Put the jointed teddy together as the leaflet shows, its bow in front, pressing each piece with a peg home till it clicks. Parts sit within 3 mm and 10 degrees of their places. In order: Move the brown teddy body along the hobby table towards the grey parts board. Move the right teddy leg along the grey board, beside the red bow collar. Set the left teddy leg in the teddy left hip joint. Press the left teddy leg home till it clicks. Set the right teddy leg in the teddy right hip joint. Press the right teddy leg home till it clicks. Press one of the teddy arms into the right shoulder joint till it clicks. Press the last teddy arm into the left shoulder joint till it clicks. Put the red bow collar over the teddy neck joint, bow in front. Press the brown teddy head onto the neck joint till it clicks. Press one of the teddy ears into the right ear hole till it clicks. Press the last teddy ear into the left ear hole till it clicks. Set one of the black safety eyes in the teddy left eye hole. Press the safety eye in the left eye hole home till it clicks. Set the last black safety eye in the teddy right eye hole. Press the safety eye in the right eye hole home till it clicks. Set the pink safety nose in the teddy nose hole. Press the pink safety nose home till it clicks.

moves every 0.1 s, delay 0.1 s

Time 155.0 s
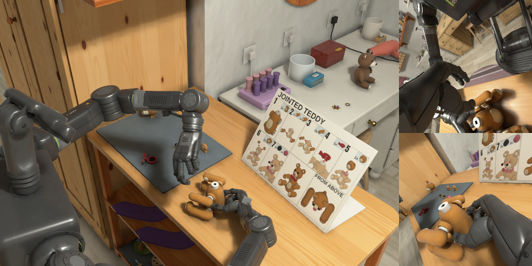C537 R513746484419540544546496589028t520518624i514577626m507545563r490543556l478542551e504727374 L490714480523596486546502589042t515482624i524425626m506425625r490459566l478460559e428683530

Rt501522495 Lt500508501i498490501m499512494
Rt501520496 Lt500519501i495479501m499527476
Lt500526499i493476499m500529463
Rt501521495 Lt500523498i494480497m501518459
Li496489497m501506473
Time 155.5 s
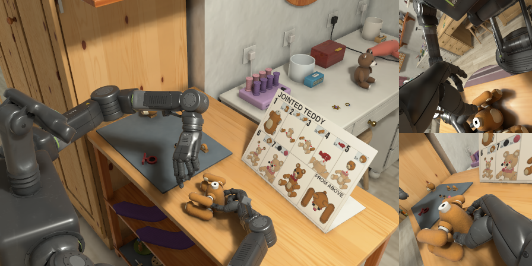C537 R513746484419540544546496589028t520517624i514577626m507545563r490543556l478542551e504727374 L490714480523596486546502589060t515503625i518402626m505454595r490459566l478460559e428683530

Lm501501490
Lm500500495
Lt501497501
Rt501519496i502481497 L498504506499499498500t500490501i499505501
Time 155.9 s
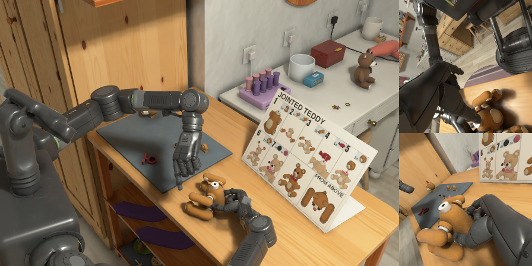C537 R513746484419540544546496589028t520518624i514577626m507545563r490543556l478542551e504727374 L490714480523596486546502589072t515512623i515394624m506457576r490459566l478460559e428683530

L491507515499497496500t500485501i499511502
L483511527498495494500t500487500i500516501
Rt501518497i502482497 L476513534498494492500t500496501i500508502e441511531
Rt501517497i502483497 L472515539497493490500t501480500i502523500m500500498r500500498l501500499e430512531
